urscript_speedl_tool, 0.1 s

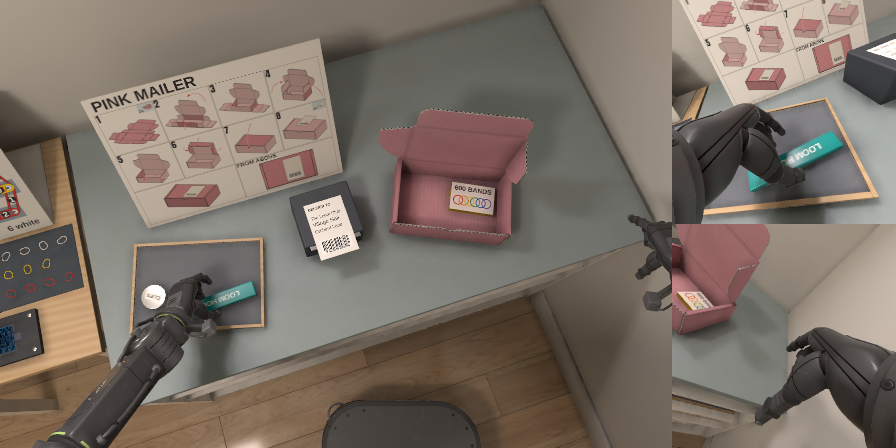R 522 914 246, -1 99 17, -7 -17 98, 61, tips 13 -11 103, 13 89 104, 5 37 62, -9 33 56, -18 33 50. L -230 1033 177, 40 91 9, 34 -5 -94, 35, tips 12 -7 105, 13 -72 105, 5 -37 62, -8 -34 55, -18 -33 50. Base. Camera 1888, 0 95 30, 100 0 0

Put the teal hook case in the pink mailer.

speedl(in_tool([0.000, 0.000, 0.000, 0.00, 0.00, 0.00]), a=5) # right
rq_move(63) # right
set_thumb([0.000, 0.000, 0.000]) # right
set_index([0.000, 0.000, 0.000]) # right
set_middle([0.000, 0.000, 0.000]) # right
set_ring([0.000, 0.000, 0.000]) # right
set_little([0.000, 0.000, 0.000]) # right
speedl(in_tool([-0.024, -0.001, 0.057, 0.00, 0.00, 0.00]), a=5) # left
rq_move(157) # left
set_thumb([0.000, -0.024, 0.000]) # left
set_index([0.000, 0.024, 0.000]) # left
set_middle([0.000, 0.000, 0.000]) # left
set_ring([0.000, 0.000, 0.000]) # left
set_little([0.000, 0.000, 0.000]) # left
set_base([0.000, 0.000, 0.00])
